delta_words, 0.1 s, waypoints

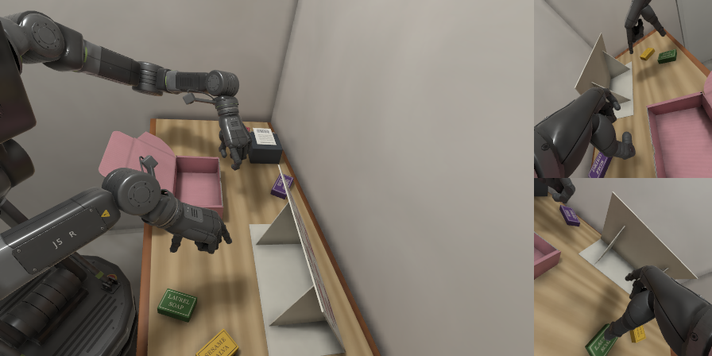R -40 542 378, 8 100 2, 96 -8 25, 72, tips 15 -12 123, 15 106 124, 6 44 75, -10 40 66, -22 39 60. L -10 532 653, 5 100 -8, -49 10 87, 30, tips 16 -16 107, 16 -78 108, 6 -44 74, -10 -40 66, -21 -39 60. Base. Camera 716, 12 65 75, 98 -19 0

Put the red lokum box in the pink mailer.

R right 1 up 1 tipaway 0 close 1t500501500i500499500m500500500r501500500l500500500 L away 1 cw 1 open 1t500500500i500500500m500500501r500500500l500500500 B500502486
